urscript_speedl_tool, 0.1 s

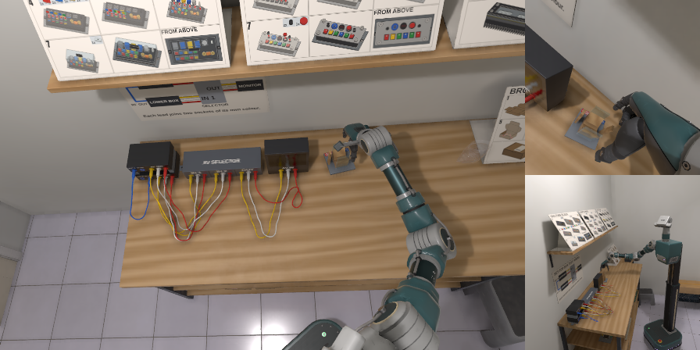R 195 1127 613, -5 100 -4, -18 3 98, 58, tips 15 -3 125, 15 96 126, 7 44 74, -10 40 66, -21 39 59. Base. Camera 1276, -9 91 42, 100 10 0

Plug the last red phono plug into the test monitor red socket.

speedl(in_tool([-0.012, 0.056, -0.004, 0.00, 0.00, 0.00]), a=5)
rq_move(101)
set_thumb([0.000, 0.000, 0.000])
set_index([0.000, 0.000, 0.000])
set_middle([0.000, 0.000, 0.000])
set_ring([0.000, 0.000, 0.000])
set_little([0.000, 0.000, 0.000])
set_base([0.000, 0.000, 0.00])
